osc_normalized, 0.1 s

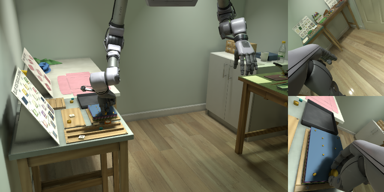R 164 -352 45, 0 0 -100, -97 26 0, 14, tips 15 32 124, 22 62 125, 5 62 124, -11 40 64, -27 38 58. L 217 314 266, 0 0 -100, -100 0 0, 96, tips 15 12 123, 26 -105 124, 5 -106 125, -16 -106 122, -40 -102 103. Base. Camera 1489 -252 595, -94 7 -33, 8 100 0

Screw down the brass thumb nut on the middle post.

[-0.001, -0.003, -0.001, 0.001, -0.001, -0.097, 0.99, 0.000, 0.000, 0.000, 0.000, -0.008, -0.002, 0.000, -0.006, -0.001, 0.000, 0.000, -0.006, 0.000, 0.000, 0.000, 0.000, 0.000, 0.000, 0.000, 0.000, 0.000, -1.00, 0.000, 0.000, 0.000, 0.000, 0.000, 0.000, 0.000, 0.000, 0.000, 0.000, 0.000, 0.000, 0.000, 0.000, 0.000, 0.000, 0.000, 0.000]
